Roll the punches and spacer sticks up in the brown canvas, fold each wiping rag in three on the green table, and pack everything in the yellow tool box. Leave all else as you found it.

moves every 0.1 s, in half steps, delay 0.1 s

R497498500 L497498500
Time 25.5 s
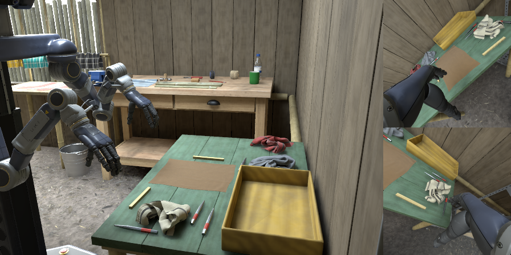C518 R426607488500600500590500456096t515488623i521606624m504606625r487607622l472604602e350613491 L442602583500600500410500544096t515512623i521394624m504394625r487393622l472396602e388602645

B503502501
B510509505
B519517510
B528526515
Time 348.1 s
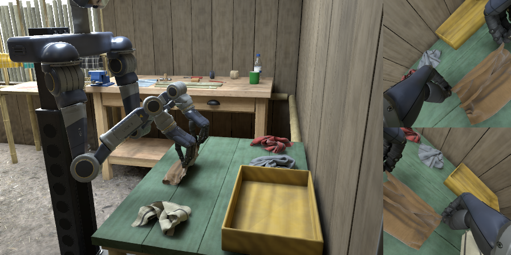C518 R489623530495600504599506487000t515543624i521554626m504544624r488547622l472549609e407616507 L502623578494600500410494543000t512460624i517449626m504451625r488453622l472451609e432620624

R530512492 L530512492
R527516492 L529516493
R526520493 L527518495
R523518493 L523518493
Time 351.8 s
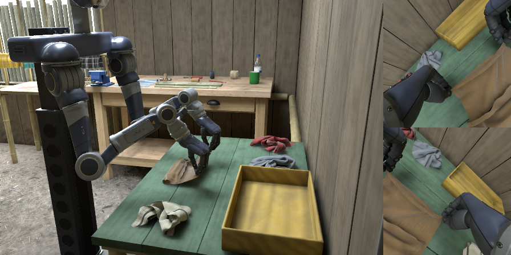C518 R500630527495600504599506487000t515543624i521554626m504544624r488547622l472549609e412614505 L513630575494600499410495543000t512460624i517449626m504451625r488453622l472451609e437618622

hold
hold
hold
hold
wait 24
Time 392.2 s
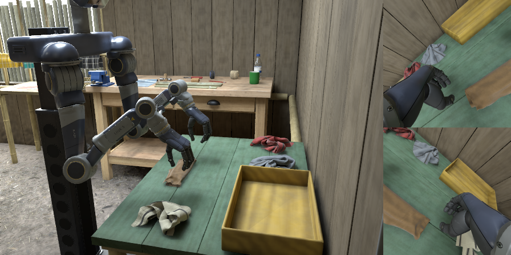C518 R483622523494600508598507484028t515525624i521569625m504569625r487569621l473571609e401618509 L502623588491600496408493537028t515475624i521432625m504432625r487431622l472429609e430620626

hold
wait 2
B500501500
B504507500
B512518500
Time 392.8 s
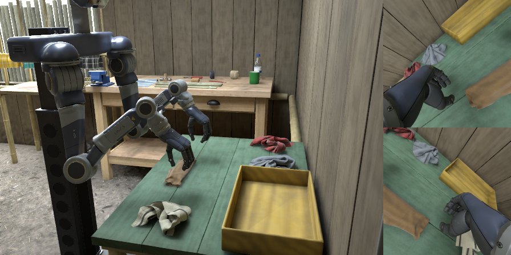C518 R483622523494599508598507484028t515525624i521569625m504569625r487569621l473571609e401618509 L502623588491599497408493537028t515475624i521432625m504432625r487431622l472429609e430620626

B520531500
B525542500
B529548500
B531550500
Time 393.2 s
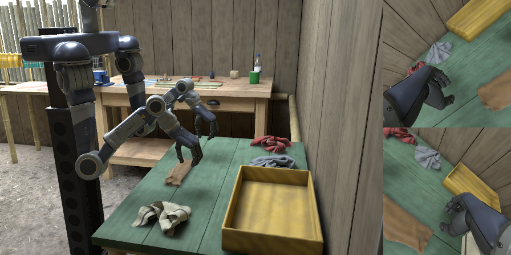C518 R496622534494599508598507484028t515525624i521569625m504569625r487569621l473571609e416617522 L514623599491600497408493537028t515475624i521432625m504432625r487431622l472429609e445620640

B529547500
B525541499
B520532500
B513520500
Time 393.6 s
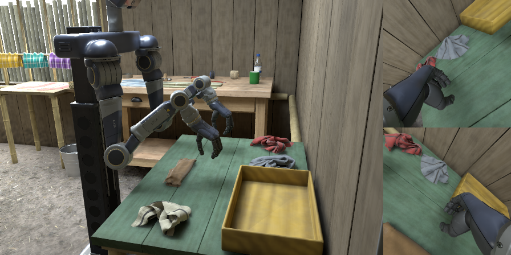C518 R513622551494600508598507484028t515525624i521569625m504569625r487569621l473571609e432618537 L532623616490599496408492538028t515475624i521432625m504432625r487431622l472429609e461620654

hold
hold
hold
hold
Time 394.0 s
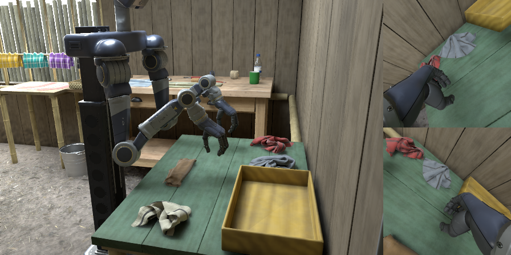C518 R516622552494600508598507484028t515525624i521569625m504569625r487569621l473571609e433618539 L534622617491600496408493538028t515475624i521432625m504432625r487431622l472429609e463620655

L504502505
hold
hold
hold
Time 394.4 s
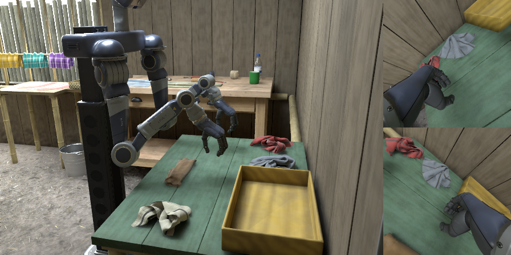C518 R516622553494599508598507484028t515525624i521569625m504569625r487569621l473571609e433618538 L534623618490599496408492537028t515475624i521432625m504432625r487431622l472429609e463620655

hold
hold
R501500502t500501500i500501500r500498500l500498500
R508500503t500505499i500499500m500499500
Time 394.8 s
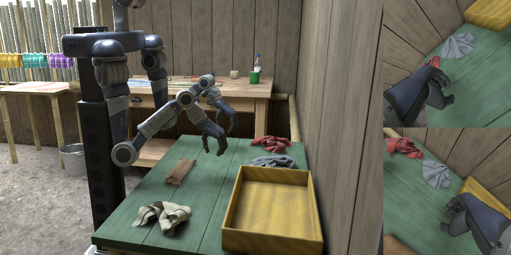C518 R516622553494600508598507484028t515525624i521569625m504569625r487569621l473571609e434617538 L534623617491599496408493537028t515475624i521432625m504432625r487431622l472429609e463620655

R521498506t500501500i500498500m500498500
R535498509t500505499
R550498515t501510498i500496499m500497499
R560500517t500499500i500499500m499500500
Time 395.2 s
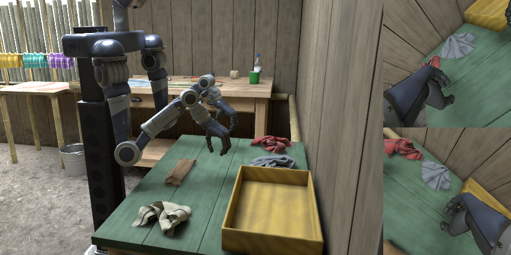C518 R521622554494600508598507484024t515528624i521567625m504567625r488567621l473569609e438616536 L534623618491599496408493537028t515475624i521432625m504432625r487431622l472429609e463620655

R565500517i500500501m500501500
R563498517
R558498518500496497500
R553502515500492497500
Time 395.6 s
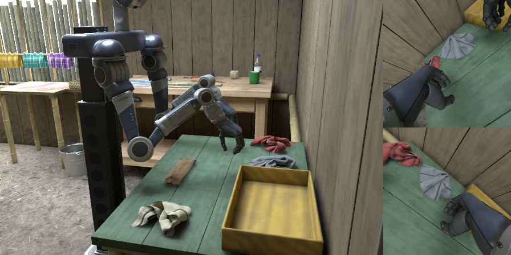C518 R534622557494599508598508484024t515528624i521566626m504567625r488567621l473569609e450611531 L534623617491599497408493537028t515475624i521432625m504432625r487431622l472429609e463620655

R540506513500484497500
R526508509499474496500
R517510507499468496500
R514512507500464494500
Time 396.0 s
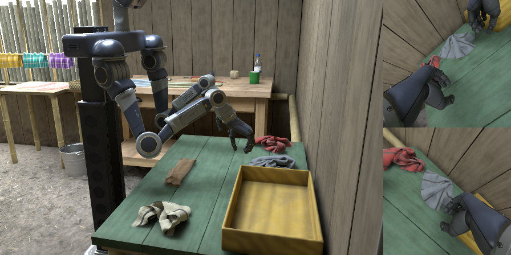C518 R544624560494600507600506496024t515528624i521566626m504567625r488567621l473569609e456607530 L534623618491599496408493537028t515475624i521432625m504432625r487431622l472429609e463620656

R514510507500464494500e502490485
R514510507499464496500
R512512505499464496500
R511512506500464494500
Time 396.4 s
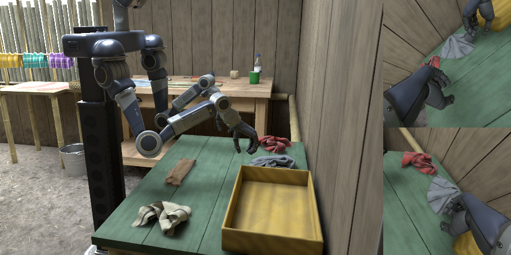C518 R548627561496600505596503526024t515528624i521566626m504567625r488567621l473569609e458605527 L534623618491599496408493537028t515475624i521432625m504432625r487431622l472429609e463620656

R512510508500464494500
R512512508499464496500
R512512508499464496500
R512512505500464494500
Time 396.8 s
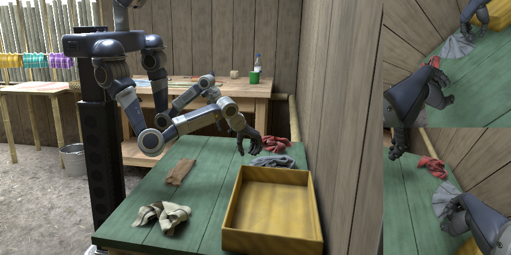C518 R551629563498600504587500549024t515527624i521566626m504567625r488567621l473569609e460603526 L534623618491599496408493537028t515475624i521432625m504432625r487431622l472429609e463620656

R512512505502464496500
R512510508499464496500
R512510508499462496500
R512512508499464496500
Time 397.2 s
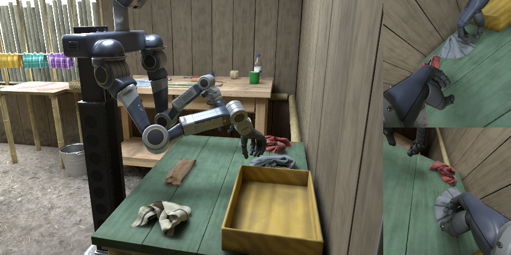C518 R554632564500600503568498573024t515527624i521566626m504567625r488567621l473569609e466598525 L534623617491599497408493537028t515475624i521432625m504432625r487431622l472429609e463620656

R511510506499470496500
R507508505500476497500
R504504502500484497500
R501500502499492498500
